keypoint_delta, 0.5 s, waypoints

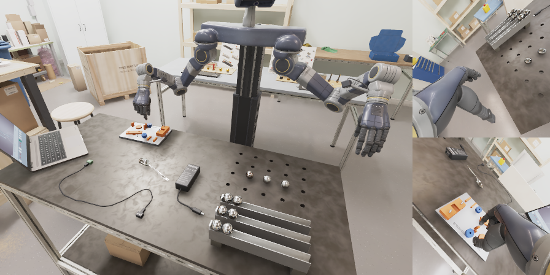R -309 557 1037, 0 100 -1, -7 -1 -100, 20, tips 15 21 124, 16 69 125, 6 43 74, -10 41 65, -21 39 59. L 532 440 631, 0 100 0, 41 0 91, 96, tips 15 12 123, 21 -106 124, 4 -106 125, -13 -107 122, -28 -104 102. Base. Camera 645, 0 56 83, 100 -1 0

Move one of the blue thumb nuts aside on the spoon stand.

R501505500499500506499500497t499499500i499505500m500500501r500500501l500500501 L500500500501500500501500500 B500500500
